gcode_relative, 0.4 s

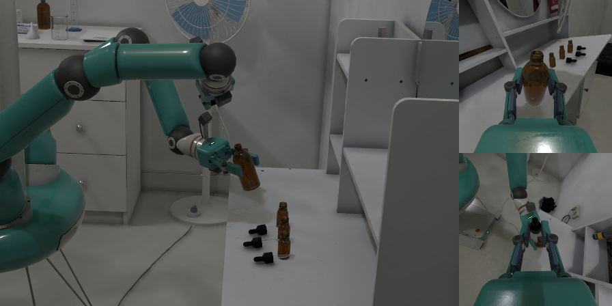R 561 -143 243, -6 83 -56, 86 33 39, 21. L 641 -116 83, 70 -71 1, -68 -67 -28, 43. Camera 624 -1796 685, -1 95 -32, 100 2 3

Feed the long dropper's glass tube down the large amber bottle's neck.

T1 G91 G1 X16.6 Y11.2 Z-3.6 A4.5 B4.1 C-3.3 S0.5
T2 G91 G1 X0.0 Y0.0 Z0.0 A0.0 B0.0 C0.0 S33.0
